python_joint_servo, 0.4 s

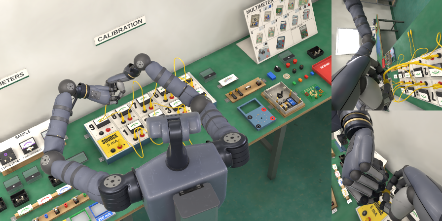R joints 69 4 -42 65 77 -78 12, 594 98 289, -40 40 -82, 71 71 0, 0, tips 18 36 106, 19 56 107, 6 45 62, -10 43 56, -22 42 51. L joints 71 37 -53 78 119 -81 -115, 590 98 300, 44 -55 -71, 75 66 -4, 1, tips 17 -34 106, 18 -56 109, 7 -45 63, -10 -42 56, -22 -42 51. Torso joints 717. Base. Camera -811 283 1894, 60 -18 -78, -36 -93 -6
right.servo_j([1.200, 0.069, -0.736, 1.132, 1.346, -1.369, 0.208])
right.gripper.move(0.000)
right.move_thumb(0.018, 0.036, 0.106)
right.move_index(0.019, 0.056, 0.107)
right.move_middle(0.006, 0.045, 0.062)
right.move_ring(-0.010, 0.043, 0.056)
right.move_little(-0.022, 0.042, 0.051)
left.servo_j([1.246, 0.637, -0.927, 1.365, 2.071, -1.420, -2.012])
left.gripper.move(0.001)
left.move_thumb(0.017, -0.034, 0.106)
left.move_index(0.018, -0.056, 0.109)
left.move_middle(0.007, -0.045, 0.063)
left.move_ring(-0.010, -0.042, 0.056)
left.move_little(-0.022, -0.042, 0.051)
torso.move(0.717)
base.move(0.000, 0.000, 0.000)

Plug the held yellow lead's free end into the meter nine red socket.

right.servo_j([1.200, 0.070, -0.736, 1.134, 1.346, -1.369, 0.209])
right.move_thumb(0.019, 0.047, 0.101)
right.move_index(0.022, 0.043, 0.097)
left.gripper.move(0.000)
left.move_thumb(0.021, -0.056, 0.093)
left.move_index(0.023, -0.036, 0.093)
left.move_middle(0.007, -0.045, 0.062)
left.move_ring(-0.010, -0.043, 0.056)
